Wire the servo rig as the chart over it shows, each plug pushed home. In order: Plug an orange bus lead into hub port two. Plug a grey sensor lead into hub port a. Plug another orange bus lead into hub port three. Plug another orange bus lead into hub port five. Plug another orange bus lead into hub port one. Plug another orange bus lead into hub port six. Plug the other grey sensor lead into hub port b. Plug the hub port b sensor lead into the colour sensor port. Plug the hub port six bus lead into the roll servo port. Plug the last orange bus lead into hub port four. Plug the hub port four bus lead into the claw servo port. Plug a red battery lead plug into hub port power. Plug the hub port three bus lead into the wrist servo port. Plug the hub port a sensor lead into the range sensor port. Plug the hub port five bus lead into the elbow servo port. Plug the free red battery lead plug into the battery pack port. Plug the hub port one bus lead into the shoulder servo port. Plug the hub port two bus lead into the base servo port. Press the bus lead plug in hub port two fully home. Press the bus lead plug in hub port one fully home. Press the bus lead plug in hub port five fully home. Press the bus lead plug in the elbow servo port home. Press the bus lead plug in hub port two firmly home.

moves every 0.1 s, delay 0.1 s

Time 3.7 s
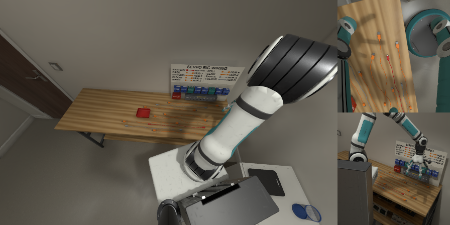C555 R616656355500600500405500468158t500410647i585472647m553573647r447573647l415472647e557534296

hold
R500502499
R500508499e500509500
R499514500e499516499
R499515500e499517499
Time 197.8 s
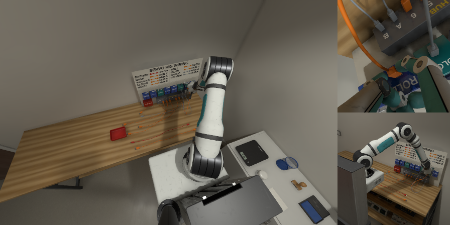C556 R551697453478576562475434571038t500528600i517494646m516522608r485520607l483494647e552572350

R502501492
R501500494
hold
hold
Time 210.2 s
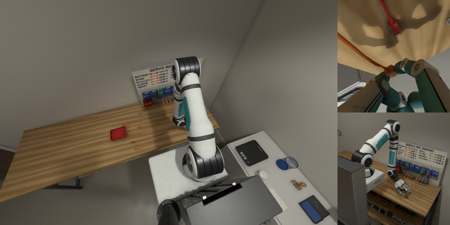C555 R555721373557576532566435537038t500528600i514496647m516522608r485520607l487495646e520572350

R473498544501468500500
R473498545501467500500
R473498545500467501500
R474498546500467501500
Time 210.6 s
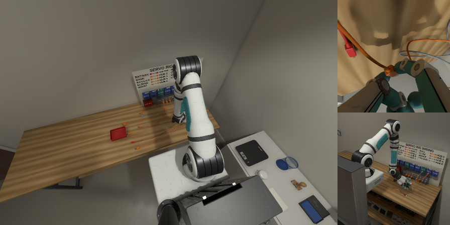C556 R543720392537575554542434563038t500528600i514496647m516522608r485520607l487495646e522571349

R474498547501466501500
R473499547501466501500
R474499546500467501500
R476501544500470501500
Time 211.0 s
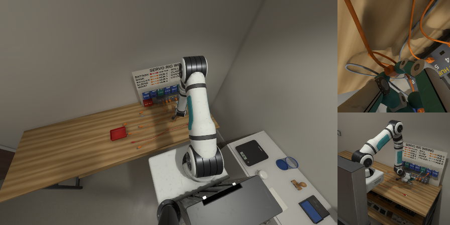C556 R530719413507575566508434575038t500528600i514496647m516522608r485520607l487495646e528572351

R478504541500474501500
R482510536500481500500
R487514530500487500500
R491515522500493501500
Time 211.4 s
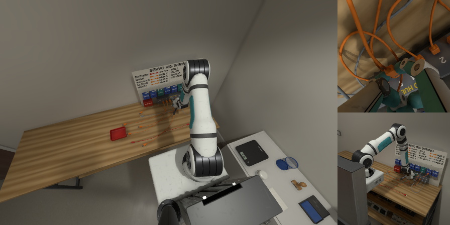C556 R520721430483575563480434573038t500528600i514496647m516522608r485520607l487495646e532579355

R495512516
R497508509
R498504505
hold
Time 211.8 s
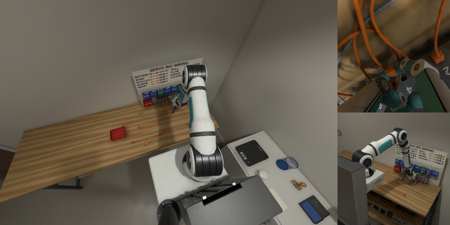C556 R517727438479576562476434571038t500528600i514496647m516522608r485520607l487494646e532586358

R500500501
hold
hold
hold
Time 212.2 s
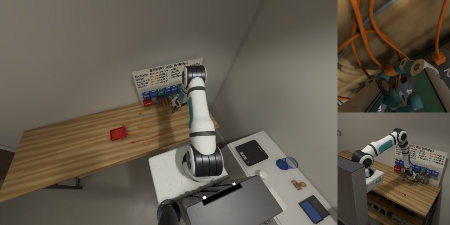C556 R516728438479575562476434571038t500528600i514495647m516522608r485520607l487494646e532587358

Ri492503498l508504497
Ri488504494l511506494
hold
Rl510504494
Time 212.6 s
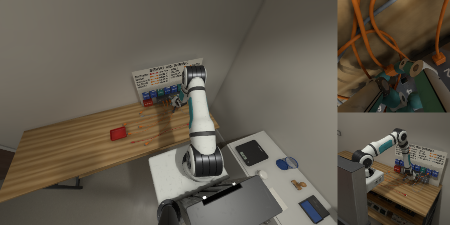C556 R516728438479575562476434571038t500528600i514496648m516522608r485520607l487495647e532587358

Rl511502494
Ri490502494
hold
hold
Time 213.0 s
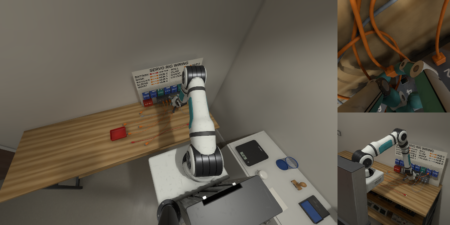C556 R516728438479575562476434571038t500528600i513497647m516522608r485520607l487496647e532587358

hold
R500497501
R500496501500499501500
R500494502500498501500
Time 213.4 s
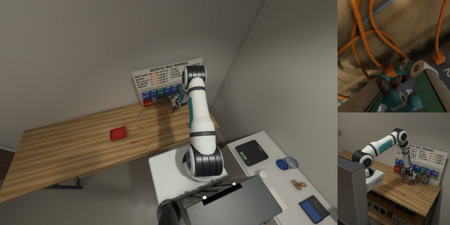C556 R516727438479575562476434571038t500528600i513497647m516522608r485520607l487496647e532587358

R501493503500498501500
R501492503500498502500
R500493503500498502500
R499495504500498501500
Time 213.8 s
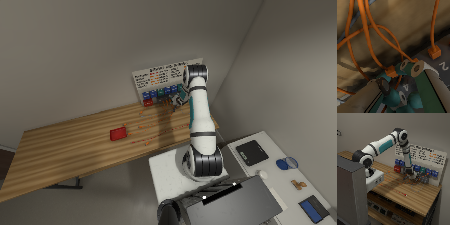C556 R516725440475575561475434571038t500528600i514498647m516522608r485520607l487497646e534586358

R499498505500499501500
R499499504
R499499503501500501500
R499498503
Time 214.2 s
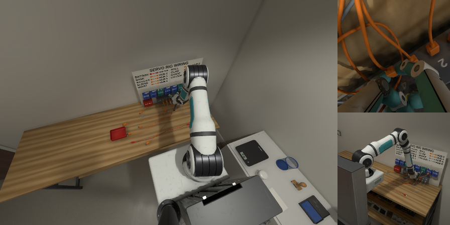C556 R516724442473575561475434571038t500528600i514498647m516522608r485520607l487497646e534586358

hold
R500499502
hold
hold
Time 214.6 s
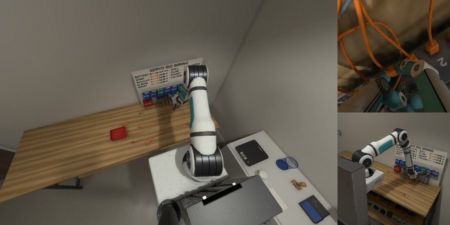C556 R515724442473574561475433570038t500528600i514497647m516522608r485520607l488496646e534586358

hold
R499499503502500500500
R499498504503500501500
R499498505
R499498505502500501500
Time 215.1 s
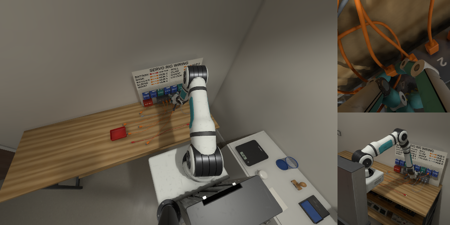C555 R515724443473573562475432569038t500528600i514496647m516522608r485520607l488495646e534587359

hold
Rl509505495
hold
hold
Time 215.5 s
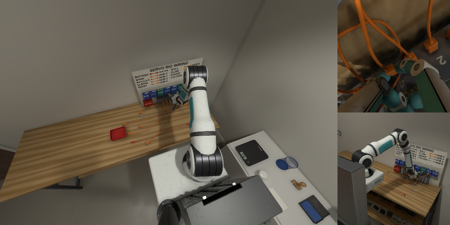C555 R515724444473572563476431568038t500528600i515495647m516522608r485520607l489494646e534587359

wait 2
R500499503
R500499502
R500499501
R500499500
hold
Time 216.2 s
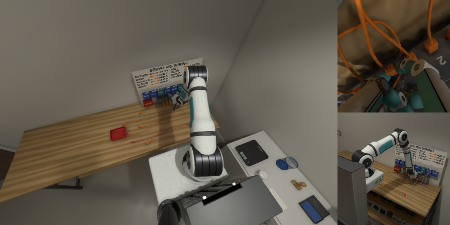C555 R515724443473572563476431568038t500528600i515496647m516522608r485520607l489494646e534587359

hold
Ri505498500l494498500
Ri506498500
hold
R501499500i507499501l493499501
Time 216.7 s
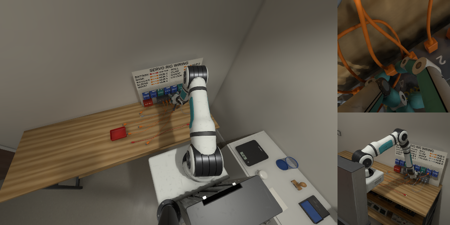C556 R515724443472572564476431568038t500528600i516495646m516522608r485520607l488493645e534587358

Ri509499502l490500503
Ri511500503l488501504
Ri510501504l488502505
Ri506502503l489504504
Ri503503502l491505504
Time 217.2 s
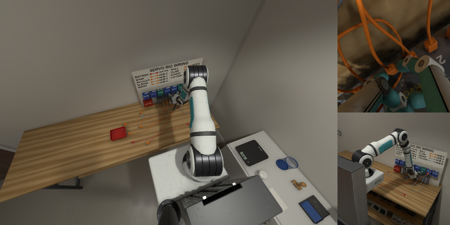C555 R515723443472572564476431568038t500528600i519495646m516522608r485520607l486493645e534587359

R500500501501500500500i501503502l492505503
Ri501502502l494505503
Ri501501502l495504503
Ri502498502l496503503
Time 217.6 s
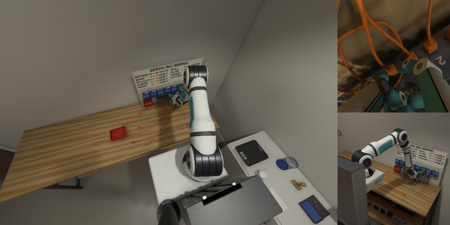C555 R515724443473572564476431568038t500528600i517497647m516522608r485520607l485495646e534587359

Ri503496501l495501503
R501500499500500499500i504494501l493499503
R501501496499501499500i504494500l492498502
R502503492498502498500i505495500l492496502
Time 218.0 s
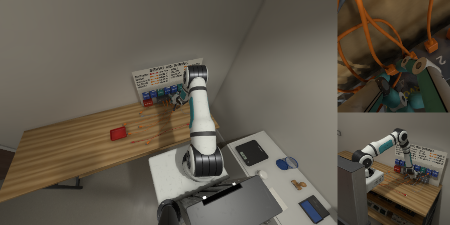C556 R515724443473572564476431568038t500528600i517495648m516522608r485520607l486496646e534587358

R503502491498502497500i502500499l494495500
R503502491498502497500i500502500l499497499
R502502492499502498500i499502500l503500499
R501500495l504502500
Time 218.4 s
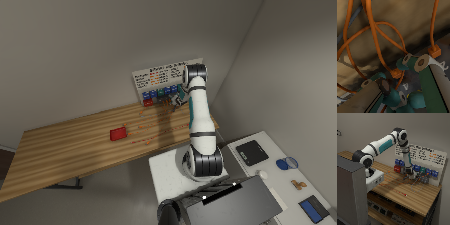C556 R516725439478575562475434571038t500528600i520493647m516522608r485520607l481492647e533585358

R501499498
Rl502502500
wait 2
Ri494502500l506502500
hold
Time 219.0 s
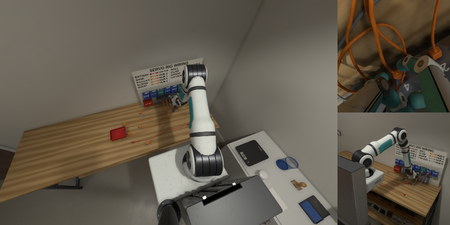C556 R516725439479575563475434571038t500528600i519494647m516522608r485520607l484495647e532585357

Ri494502500l506502499
Ri494502500l505502500
Ri494502499l503501500
Ri494502499
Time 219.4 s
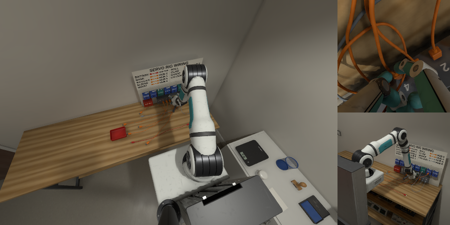C556 R516725439479575563475434571038t500528600i513496648m516522608r485520607l491497647e532585357

Ri493502499l502501499
Rl504501498
Ri493502498l505502498
Ri491503495l507502497
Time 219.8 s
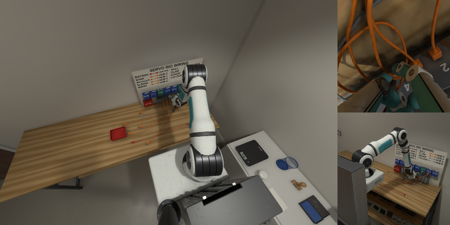C556 R516725439479575562475434571038t500528600i509497648m516522608r485520607l491497647e532585358

Ri493503495l508503496
Ri496503497l509503494
hold
R500499501
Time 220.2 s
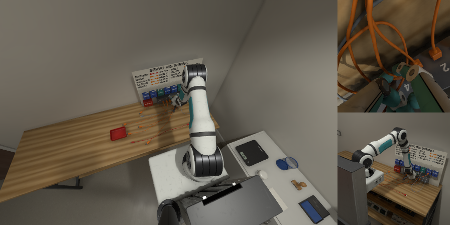C556 R516725438479575562475434571038t500528600i509498648m516522608r485520607l492498647e532585358

R499499502
R498499504
R498498507500500500500
R498498509
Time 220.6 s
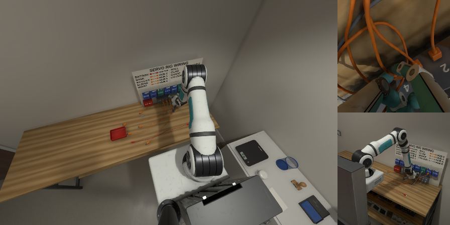C555 R516725439479576562475434571038t500528600i510497648m516522608r485520607l493497646e532585358

R497497511i497502498l499501500
R497497511i496504497l499504501
R497497510i496506496l499506501
R497497509i496510496l500509500
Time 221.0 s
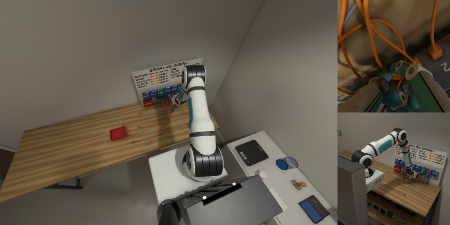C555 R515725442479576561475435572038t500528600i509494648m516522608r485520607l492494647e531586358

R497497509501500501500i494512494l501511499
R497497509i492513494l503511497
hold
hold
